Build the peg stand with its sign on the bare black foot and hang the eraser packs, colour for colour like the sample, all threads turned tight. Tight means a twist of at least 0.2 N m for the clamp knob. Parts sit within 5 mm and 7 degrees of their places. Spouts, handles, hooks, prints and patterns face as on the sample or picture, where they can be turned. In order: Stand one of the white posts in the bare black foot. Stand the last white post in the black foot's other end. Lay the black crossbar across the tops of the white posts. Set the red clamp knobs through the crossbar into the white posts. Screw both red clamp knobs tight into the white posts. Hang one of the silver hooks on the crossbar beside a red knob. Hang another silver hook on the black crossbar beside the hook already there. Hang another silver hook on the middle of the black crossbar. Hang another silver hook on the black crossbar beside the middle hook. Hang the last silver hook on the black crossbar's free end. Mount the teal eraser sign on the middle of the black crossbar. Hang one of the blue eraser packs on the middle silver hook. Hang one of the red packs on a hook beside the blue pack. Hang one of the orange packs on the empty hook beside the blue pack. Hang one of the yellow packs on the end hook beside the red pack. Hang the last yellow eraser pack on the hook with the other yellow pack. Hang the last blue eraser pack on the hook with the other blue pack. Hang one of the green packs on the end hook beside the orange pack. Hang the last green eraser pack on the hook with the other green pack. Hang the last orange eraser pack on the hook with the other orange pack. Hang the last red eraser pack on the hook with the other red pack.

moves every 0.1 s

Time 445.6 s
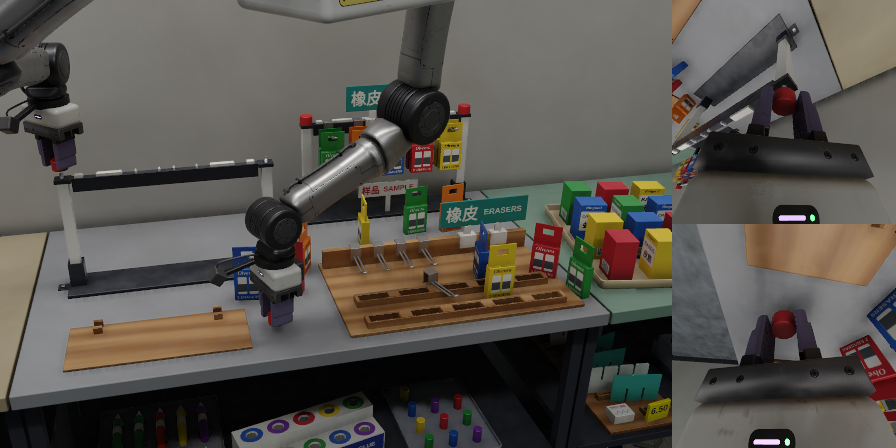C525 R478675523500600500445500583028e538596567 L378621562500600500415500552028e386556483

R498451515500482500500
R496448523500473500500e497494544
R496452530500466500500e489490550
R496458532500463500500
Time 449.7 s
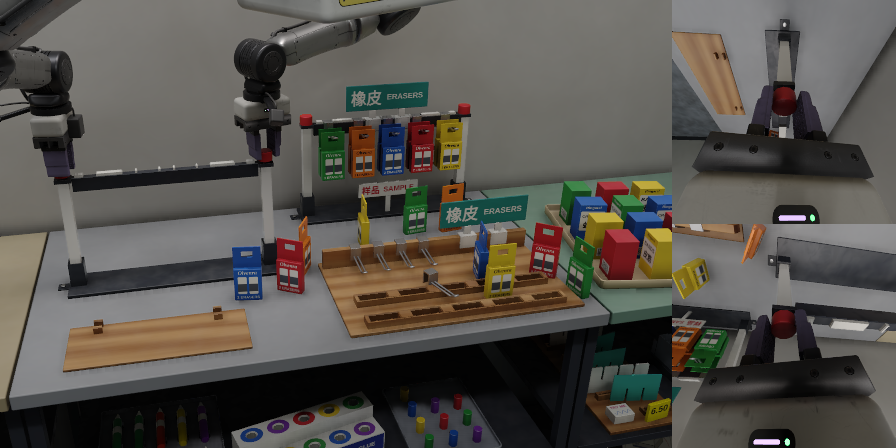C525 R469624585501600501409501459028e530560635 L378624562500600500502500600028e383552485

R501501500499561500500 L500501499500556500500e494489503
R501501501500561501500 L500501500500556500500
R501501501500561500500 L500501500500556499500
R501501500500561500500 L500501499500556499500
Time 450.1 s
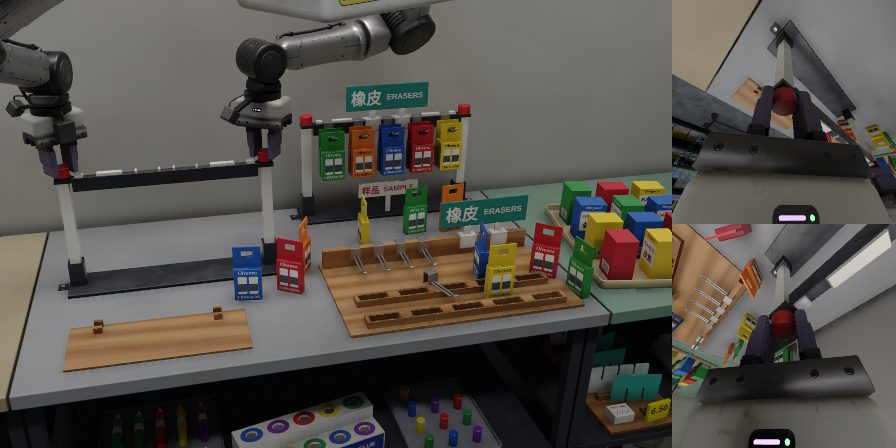C525 R469624586501600499410501544028e538569629 L378624562500600499574500567028e381548486

R501501500500561500500 L500501499500556500500e494490504
R501501500500561500500 L501501499500556500500
R500501499500561500500 L501501500500556500500
R500501499500562500500 L500501500500557500500
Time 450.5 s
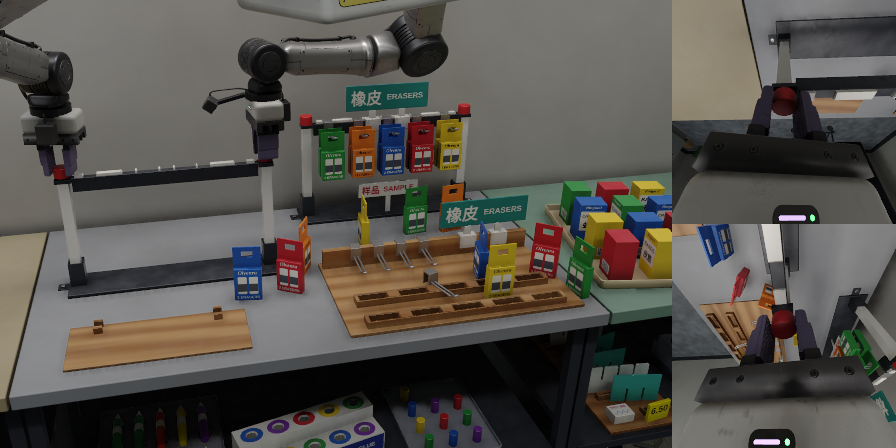C525 R470624585500600499478501598028e544578619 L378625562499600500600501491028e379545488

R500501499500562500500 L500501500500557499500
R501501499500561500500 L500501500500556499500e496490505
R500501499500561500500 L500501500500556500500
R500501499500561500500 L500501500500556500500
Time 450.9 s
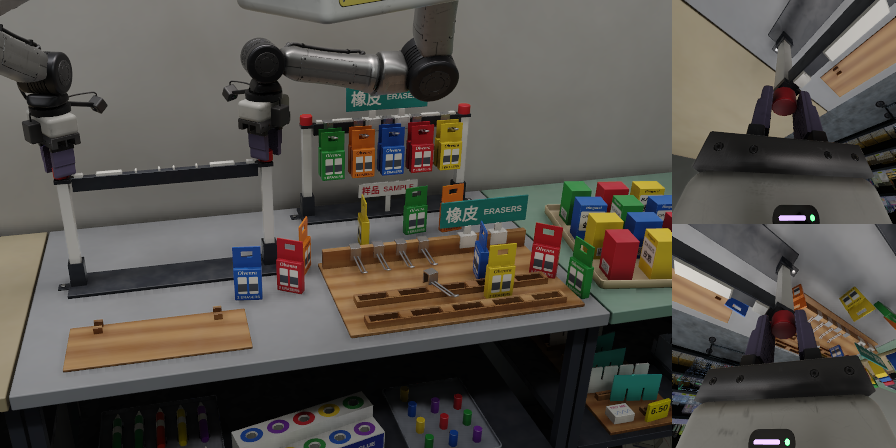C525 R470624585500600500562500578028e548586606 L378625562500600500561500421028e378541489

R500501499500561500500 L500501500500556500500
R500501499500561500500 L500501500499556500500e498493506
R499501499500561500500 L500501500500556500500
R499501499500561500500e498512454 L500501500500556500500
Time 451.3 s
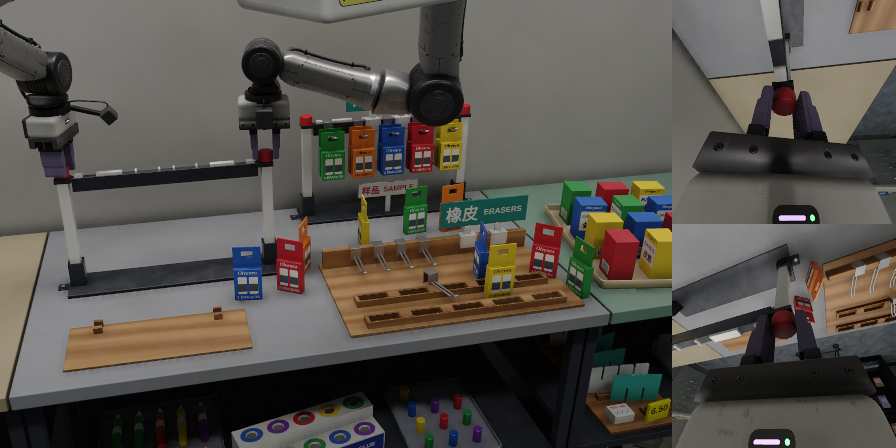C525 R469625585501600500600499500028e550593587 L378625562500600500484500401028e377538491

R499501499500560501500 L500501500500556500500
R499501500500560501510 L500501500500556500510e498493507
R499501500500561500508 L500501500500556500509
R499502500500557500500e487502452 L500501500500552500500
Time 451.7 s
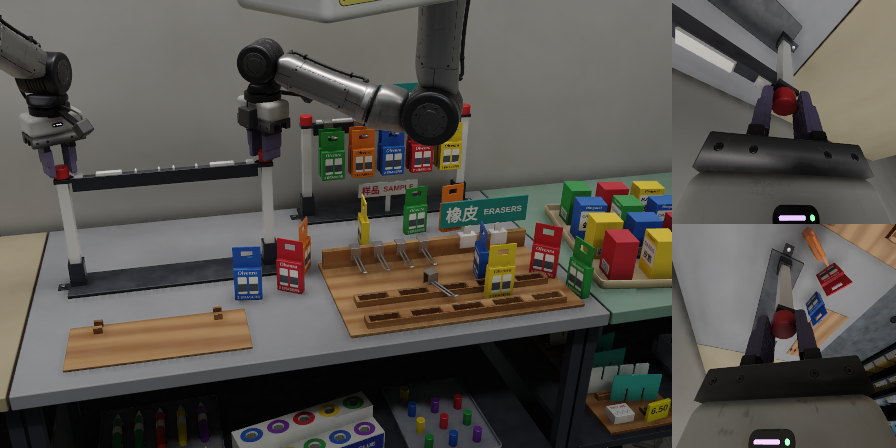C525 R469625585501600500564499423031e546596566 L378625562500600500417500444028e376535493

R500502500500536500500 L500501500500534500500
R500500501501509501500 L500501500500509500500
R499499501501477501500 L500500501500479501500
R499499500500456500500 L500500500500459501500e501503498
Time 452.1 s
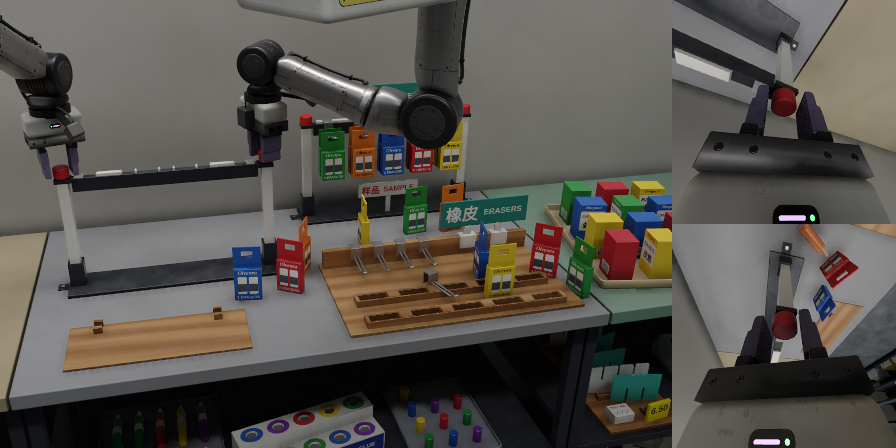C525 R469625584500600500565500424036e546597562 L378625562500600500418500443037e376535493

R501500501500458500500 L500500500500461500500
R501500500500470500500 L500500500500473500500
R500500499500478500500 L500500499500480500500
R500500500500480500500e503498520 L500500500500481500500
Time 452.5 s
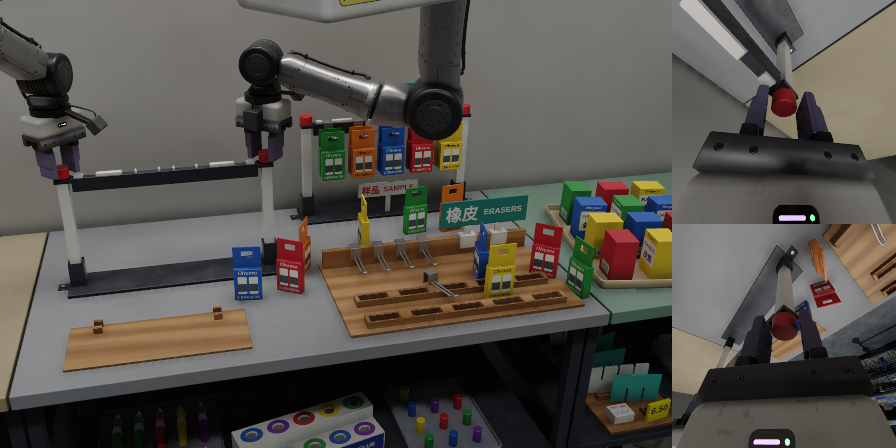C525 R469625585500600500591500459036e548596573 L378625562500600500447500415037e376536492

R500500501500480500500 L500500500500481500500
R501500501500477500500 L500500500500479500500
R500499499499464500500 L500500500500467500500
R500499500499449500500 L500500500500453500500e501504498
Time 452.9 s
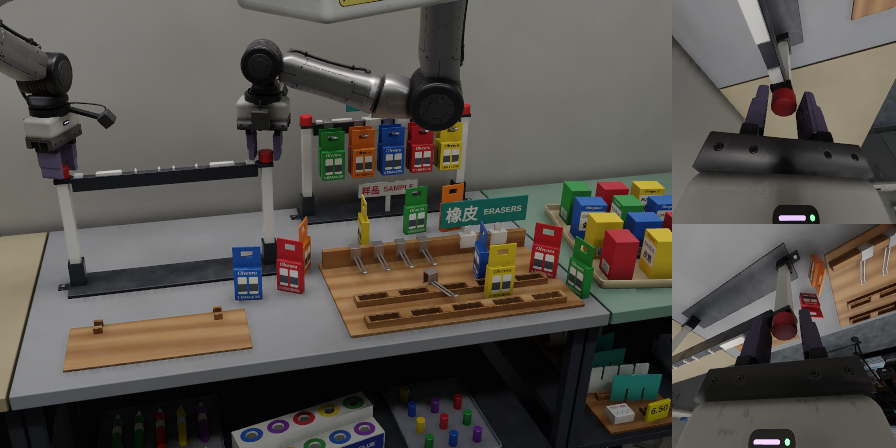C525 R469625584500600500600500504036e549594583 L378625562500600500487500401037e377538491

R500500501500441501500 L501500500500446500500
R500500501500440501500 L500499500500445500500
R500500501500440500500e495481544 L501501499500444500500
R500500501500439500500 L500501500500443500500
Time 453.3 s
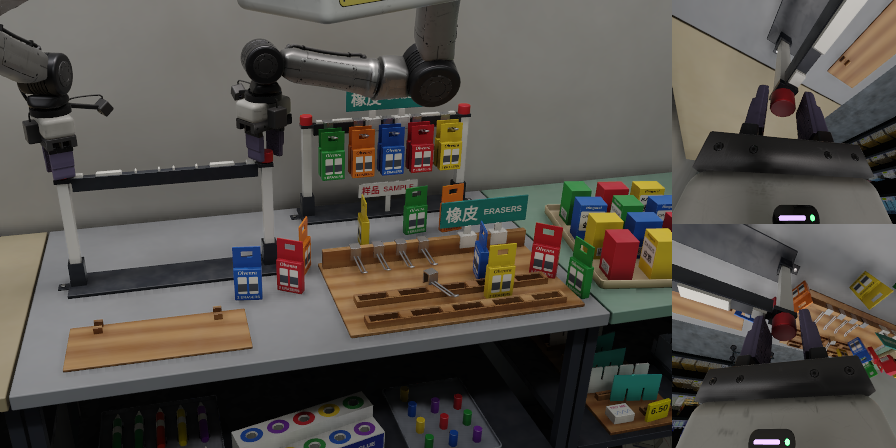C525 R469625585500600500560500580036e549588602 L378625562500600500563500422037e378540490

R500500501500439500500 L500500501500444500500
R500500500500440500500 L501500500500444500500e502506497
R500500500500440500500 L500500500500444500500
R499500500500440500500 L500500500500444500500
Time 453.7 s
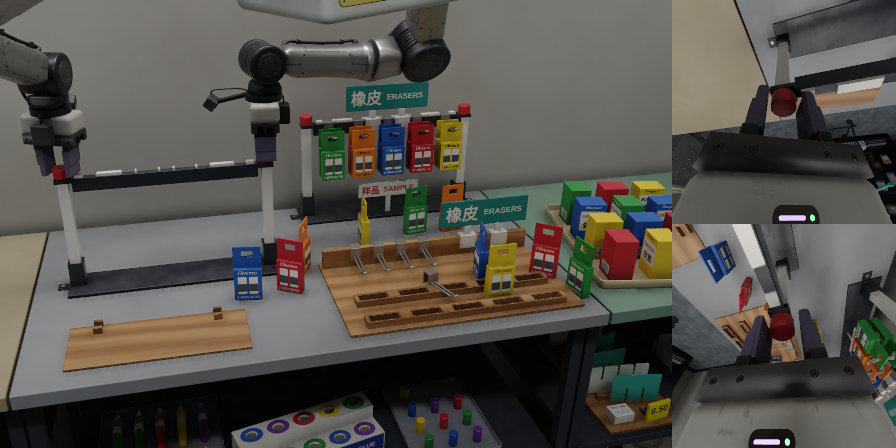C525 R469625585500600500476500597036e545580617 L378625562500600500600500494037e379544488

R499500500500440500500 L501500500500444500500
R500500500500440500500 L500500500500444500500e504507497
R500500500500439500500 L500500501500444500500
R499500500500439500500 L500500500500444500500
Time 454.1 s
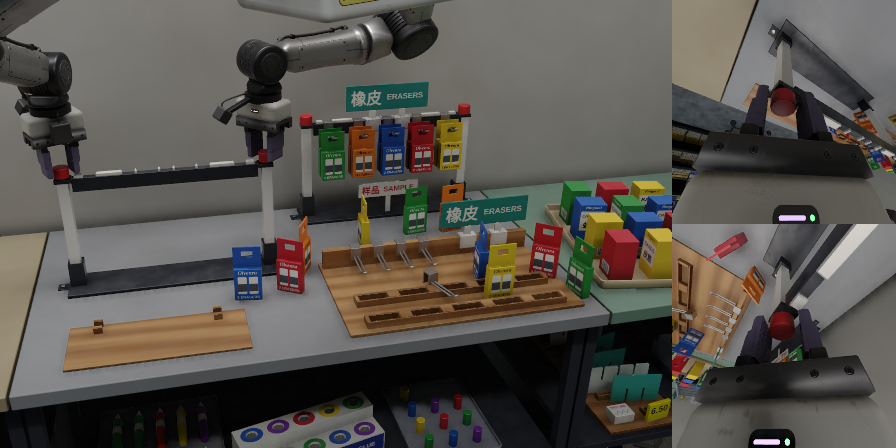C525 R469625585500600500415500552036e539571627 L378625562500600500579500561037e381547487

R500500500500440500500 L500501500500445500500
R500499500500440500500 L500500500500444500500e504508497
R500499500500439500500 L500500501500444501500
R499500500500440500500 L500500500500444501500
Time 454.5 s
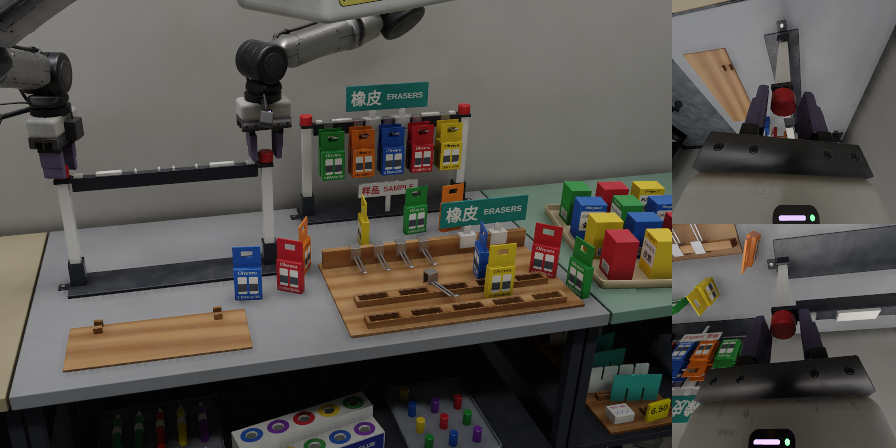C525 R469625585500600500410500456036e532562634 L378625562500600500499500600037e383551485

R500500499500439500500 L500500500500444500500
R500500499500440500500 L500500500500444500500e505508497
R500499500500439500500 L500500500500444500500
R500499500500444500487 L500500500500448500487
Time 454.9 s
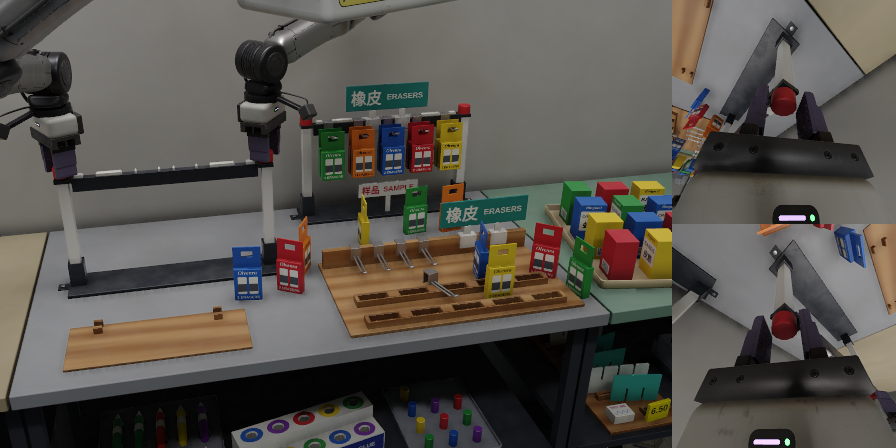C525 R469625585500600500477500403036e524553639 L378625562500600500427500568037e385556484

R500500500499464500500 L500501499500467500500
L500500500500488500500
R501500500500498500500
L500500500500500500493
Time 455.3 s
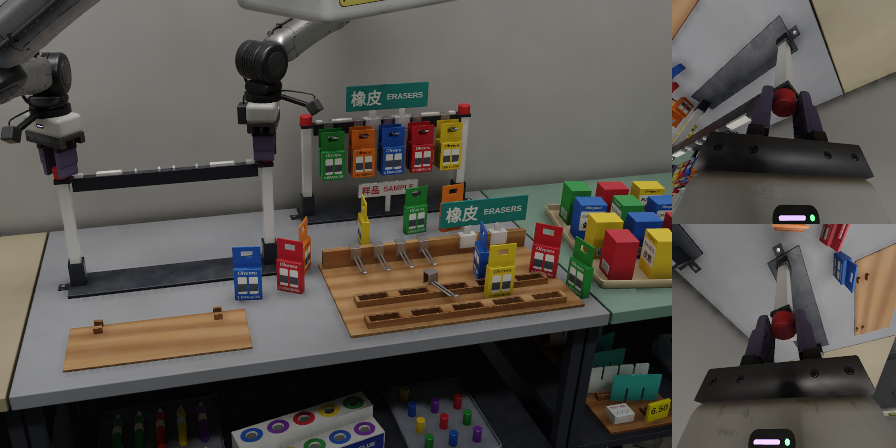C525 R469625585500600500498500400028e522550641 L378625562500600500415500552028e387558484

R500500500
R499500500500500500493
R500500500500500500504
R500500500
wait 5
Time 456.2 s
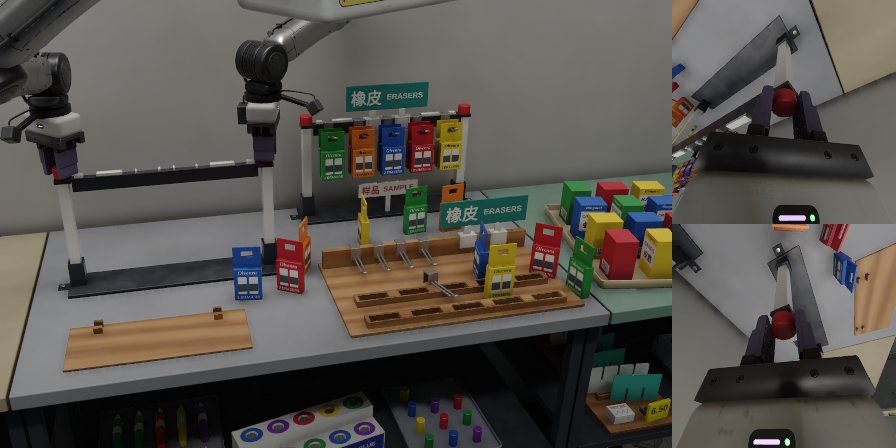C525 R469625585500600500498500400028e522550641 L378625562500600500415500552028e387558484

R500500500500525500500 L500500500500523500500
R500500500500550500500 L500500500500546500500e493489502
R500500500500560500500 L500500500500555500500
R500500500500560500500 L500500500500555500500
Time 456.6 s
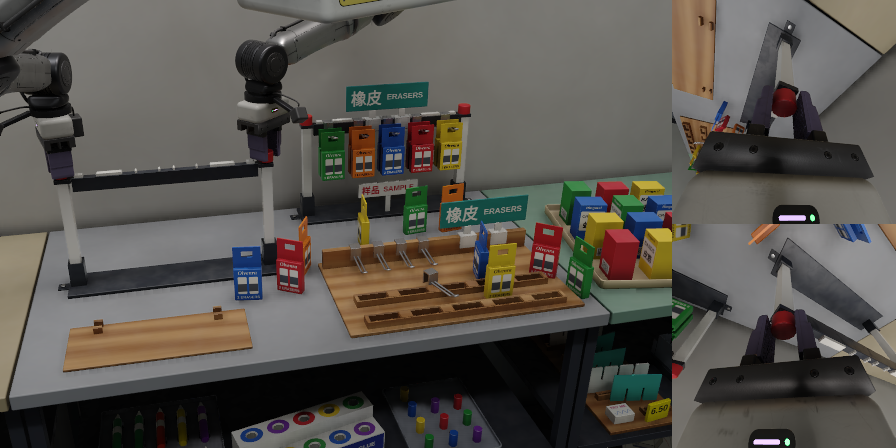C525 R469625585500600500444500417028e527556638 L378625562500600500453500588028e385554485

R500500500500560500500 L500500500500556500500
R500500500499558500500 L500500500500554500500e493489503
R500500500499544500500 L500500500500541500500
R499500500500529500500 L500500500500527500500
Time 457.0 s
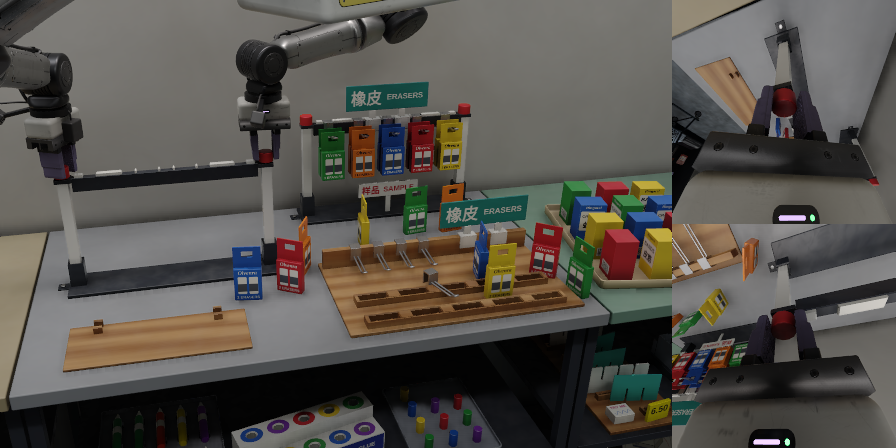C525 R469625585500600500401500486028e534564633 L378625562500600500528500596028e382551486

R499500500500522500500 L500500500500520500500
R499500500500520500500 L500500500500518500500
R500500499500520501500 L500500500500518500500
R500500499500522501500 L500500500500521500500
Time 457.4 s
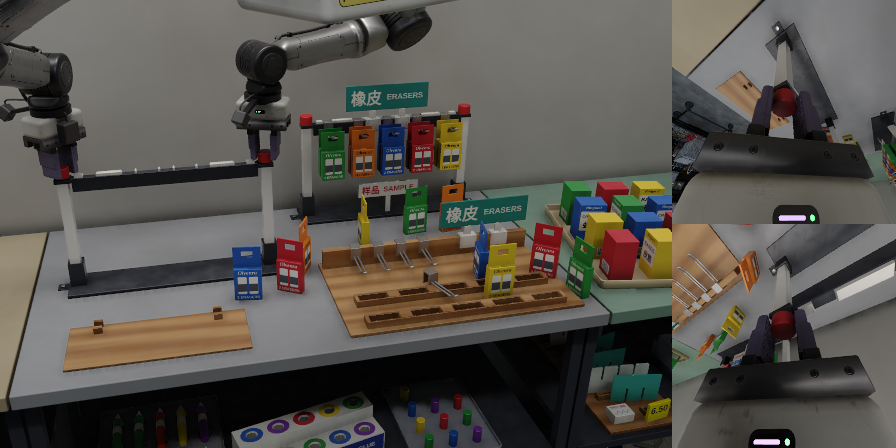C525 R469625585500600500401500517028e536567631 L378625562500600500553500585028e382549486

R500500500500536500500 L500500500500534499500
R499500500500549500500 L500500500500545499500e495490504
R500500500500543500500 L500500500500539500500
R500500500500529501500 L500500500500527500500
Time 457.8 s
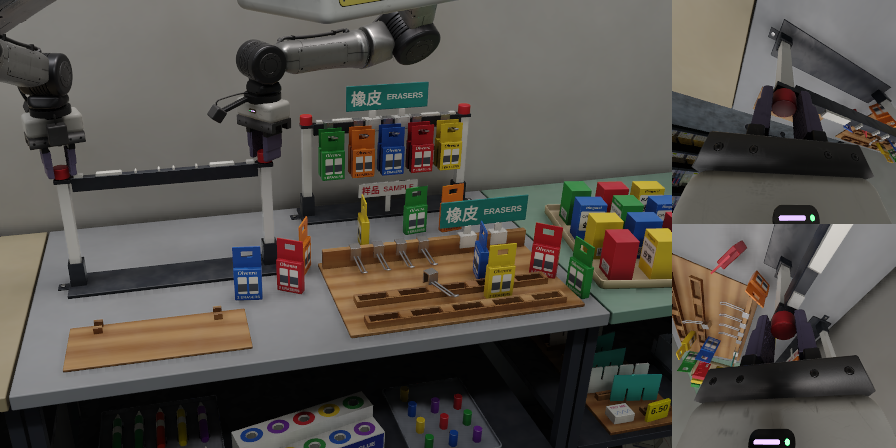C525 R469625585501600500427500569028e540573625 L378625562500600500589500545028e380546487

R500500500500521501500 L500500501500520500500
R499500500500520500500 L500500501500518500500
R499500500500520500500 L500500500500518500500
R499500500500523500500 L500500500500521500500
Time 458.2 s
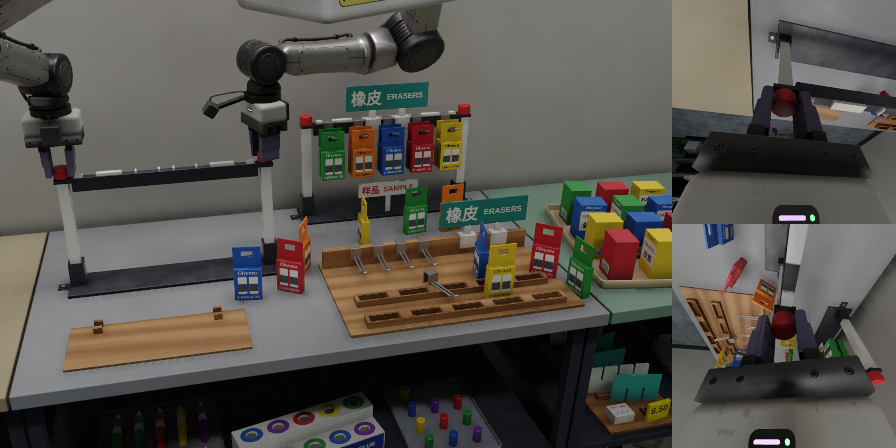C525 R469625585501600500451500587028e542576622 L378625562500600500598500519028e380546488

R500500500500536501500 L500500500500534500500
R500500500500551501500 L500500500500548500500
R500500500500559500500 L500500500500554500500e496490505
R499500500500560500500 L500500500500555500500
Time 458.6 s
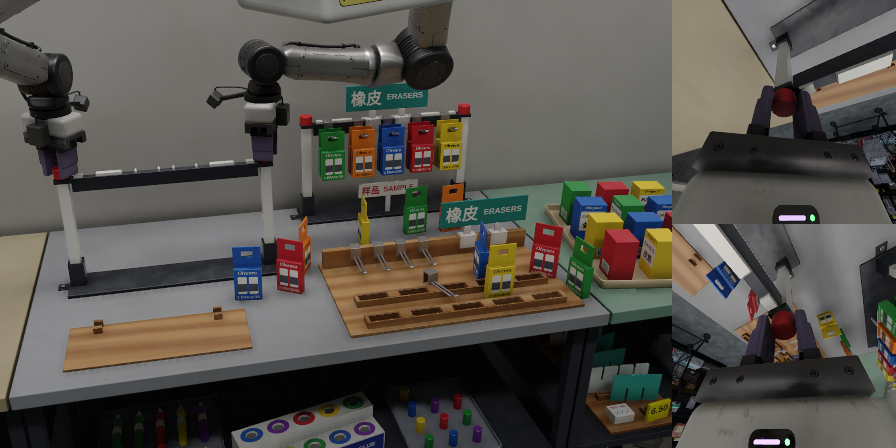C525 R469625585501600500523500597028e546582612 L378625562500600500588500452028e379543489

R500500500500560500500e509517469 L500500501500556500500
R500500500500561500500 L501500500500557500500
R500500500500561500500 L501500500500556500500
R500500500500561501500 L500500500500556500500e497491505
